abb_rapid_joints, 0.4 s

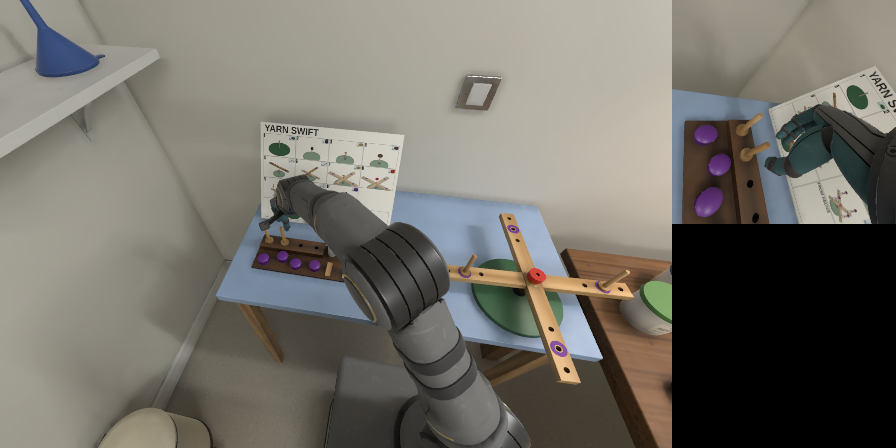R joints -55 34 -16 87 14 24 -6, 465 392 123, 0 -1 -100, 77 64 -1, 29, tips 13 19 104, 18 60 106, 4 60 105. Torso joints 514. Base. Camera 16 173 682, 64 11 -76, 17 -99 0
MoveAbsJ [-55.1,33.9,-15.7,86.7,13.7,24.3,-5.7], vmax, fine, tool0;
g_MoveTo 28.7;
Set_thumb [12.6,18.7,104.2];
Set_index [17.9,60.0,105.6];
Set_middle [3.8,60.0,105.3];
Set_torso [514.3];
Set_base [0.0,0.0,0.0];

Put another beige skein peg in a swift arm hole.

MoveAbsJ [-56.4,35.3,-16.2,84.9,13.2,24.5,-4.0], vmax, fine, tool0;
g_MoveTo 28.9;
Set_thumb [12.6,18.2,104.2];
Set_index [17.9,60.3,105.6];
Set_middle [3.8,59.8,105.2];
Set_base [0.2,0.0,0.0];
